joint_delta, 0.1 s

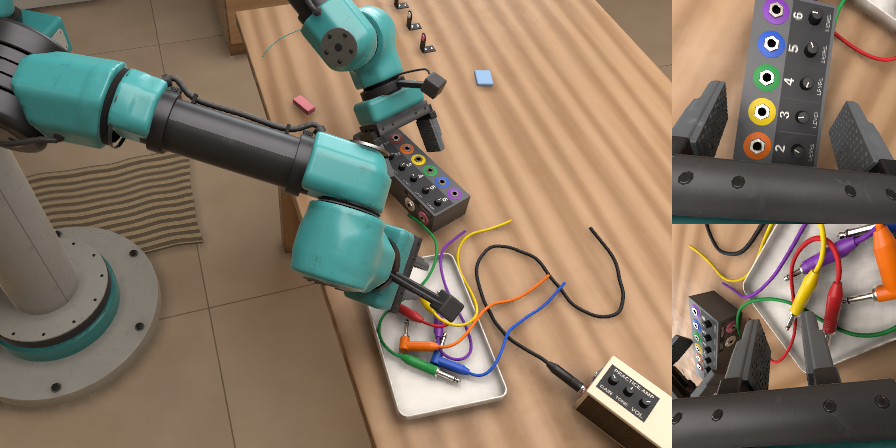R joints -1 71 34 12 51 3, 916 -192 74, 40 46 -79, -10 -84 -54, 29. L joints -12 65 62 8 19 -41, 873 33 58, 53 -43 -73, -63 -77 0, 88. Camera 928 -645 749, -14 60 -79, 96 27 3

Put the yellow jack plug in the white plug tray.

R493415638480465504500 L496462532491506513500
